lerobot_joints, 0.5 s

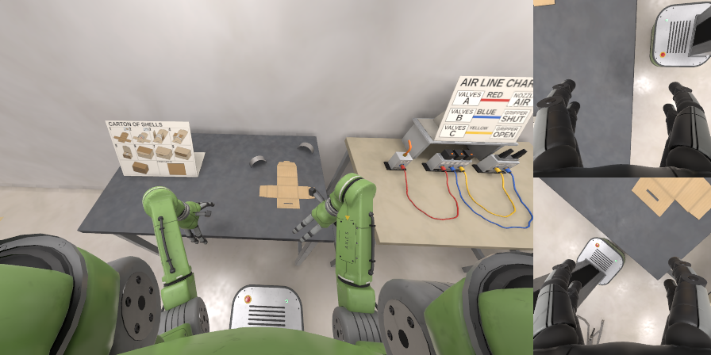R joints 2 -46 71 95 124 159 164, 360 -156 198, 6 20 -98, 66 -75 -12, 126, tips 18 -74 147, 18 74 147, -18 74 147, -18 -74 147. L joints 24 -40 58 95 66 -137 31, 373 262 137, 16 -18 -97, -99 2 -17, 126, tips 18 74 147, 18 -74 147, -18 -74 147, -18 74 147. Torso joints 839. Base. Head 2 54. Camera 105 3 826, 59 2 -81, 4 -100 0
{"right_j1.pos": 2.1, "right_j2.pos": -46.1, "right_j3.pos": 70.9, "right_j4.pos": 95.4, "right_j5.pos": 123.6, "right_j6.pos": 158.9, "right_j7.pos": 163.9, "right_grip.pos": 100, "right_thumb_x.pos": 18.4, "right_thumb_y.pos": -73.8, "right_thumb_z.pos": 146.7, "right_index_x.pos": 18.4, "right_index_y.pos": 73.6, "right_index_z.pos": 146.7, "right_middle_x.pos": -18.4, "right_middle_y.pos": 73.6, "right_middle_z.pos": 146.7, "right_ring_x.pos": -18.4, "right_ring_y.pos": -73.6, "right_ring_z.pos": 146.7, "left_j1.pos": 23.6, "left_j2.pos": -40.3, "left_j3.pos": 58.2, "left_j4.pos": 94.5, "left_j5.pos": 65.7, "left_j6.pos": -137.0, "left_j7.pos": 31.1, "left_grip.pos": 100, "left_thumb_x.pos": 18.4, "left_thumb_y.pos": 74.0, "left_thumb_z.pos": 146.6, "left_index_x.pos": 18.4, "left_index_y.pos": -74.1, "left_index_z.pos": 146.5, "left_middle_x.pos": -18.4, "left_middle_y.pos": -74.1, "left_middle_z.pos": 146.5, "left_ring_x.pos": -18.4, "left_ring_y.pos": 74.1, "left_ring_z.pos": 146.5, "t1.pos": 839.4, "forward.pos": 0.0, "left.pos": 0.0, "turn_left.pos": 0.0, "pan.pos": 2.1, "tilt.pos": 54.1}

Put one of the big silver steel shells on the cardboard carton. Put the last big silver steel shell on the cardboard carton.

{"right_j1.pos": 2.1, "right_j2.pos": -46.5, "right_j3.pos": 70.9, "right_j4.pos": 96.0, "right_j5.pos": 123.6, "right_j6.pos": 158.9, "right_j7.pos": 163.9, "right_grip.pos": 100, "right_thumb_x.pos": 18.4, "right_thumb_y.pos": -73.8, "right_thumb_z.pos": 146.7, "right_index_x.pos": 18.4, "right_index_y.pos": 73.6, "right_index_z.pos": 146.7, "right_middle_x.pos": -18.4, "right_middle_y.pos": 73.6, "right_middle_z.pos": 146.7, "right_ring_x.pos": -18.4, "right_ring_y.pos": -73.6, "right_ring_z.pos": 146.7, "left_j1.pos": 23.8, "left_j2.pos": -40.7, "left_j3.pos": 58.2, "left_j4.pos": 95.0, "left_j5.pos": 65.7, "left_j6.pos": -137.1, "left_j7.pos": 30.9, "left_grip.pos": 100, "left_thumb_x.pos": 18.4, "left_thumb_y.pos": 74.0, "left_thumb_z.pos": 146.6, "left_index_x.pos": 18.4, "left_index_y.pos": -74.1, "left_index_z.pos": 146.5, "left_middle_x.pos": -18.4, "left_middle_y.pos": -74.1, "left_middle_z.pos": 146.5, "left_ring_x.pos": -18.4, "left_ring_y.pos": 74.1, "left_ring_z.pos": 146.5, "t1.pos": 839.4, "forward.pos": 114.8, "left.pos": 33.4, "turn_left.pos": 0.1, "pan.pos": 2.1, "tilt.pos": 54.0}
